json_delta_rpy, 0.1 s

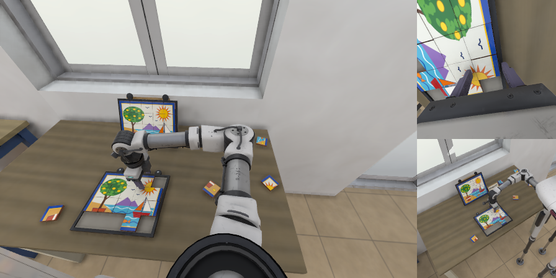R 522 373 36, 1 1 -100, 98 18 1, 66. Base. Camera 249 21 633, 68 18 -71, 26 -97 0

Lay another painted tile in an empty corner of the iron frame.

{"arm": {"position": {"x": 3.1, "y": -7.6, "z": 6.9}, "rotation": {"roll": 0.0, "pitch": 0.0, "yaw": -0.3}}}
